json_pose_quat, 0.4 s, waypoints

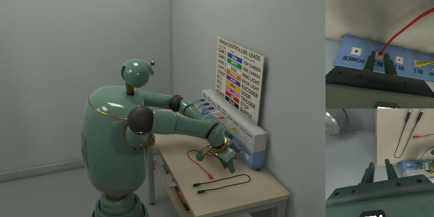R 409 -429 1017, 41 10 -91, -24 97 0, 31. L 636 -83 861, 72 1 -70, -1 100 0, 25. Base. Camera -135 -1414 1766, 25 88 -40, 96 -28 -3
{"right": {"position": [0.409, -0.429, 1.017], "rotation": [0.216, -0.120, 0.969, 0.027], "gripper": 0.031}, "left": {"position": [0.636, -0.083, 0.861], "rotation": [0.390, -0.006, 0.921, 0.004], "gripper": 0.025}, "base": [0.000, 0.000, 0.000]}

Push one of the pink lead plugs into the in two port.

{"left": {"position": [0.587, -0.070, 0.921], "rotation": [0.392, -0.015, 0.920, 0.006], "gripper": 0.030}}
